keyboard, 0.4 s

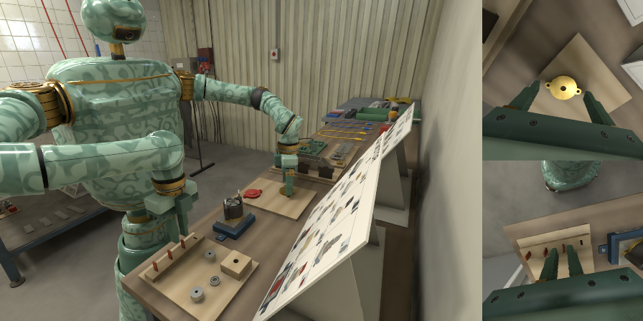R -166 371 462, 0 100 0, 56 0 83, 18. L 137 395 727, 0 100 0, -5 0 -100, 85. Base. Camera 433, -2 38 93, 100 5 0

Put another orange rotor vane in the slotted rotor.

R> f11 w1
